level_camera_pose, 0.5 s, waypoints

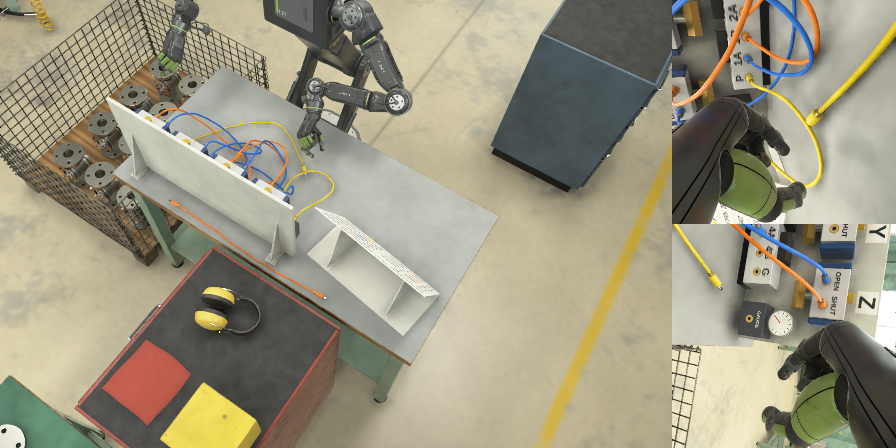R -569 1539 1459, -70 68 -21, 29 0 -96, 17, tips 15 24 124, 15 69 126, 7 44 74, -10 40 66, -21 39 59. L -17 1685 1214, 46 67 -58, 78 0 62, 17, tips 15 -24 124, 15 -70 125, 6 -44 74, -10 -40 66, -21 -39 59. Base. Camera 2550, 3 88 48, 100 -3 0
R358885615430568479529500404017t500500500i500500500m500500500r500500500l500500500 L496921554546567442578500562017t500500500i500500500m500500500r500500500l500500500 B500500500

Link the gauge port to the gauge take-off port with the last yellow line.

R392914598455573449575500434018t501500500i500500499
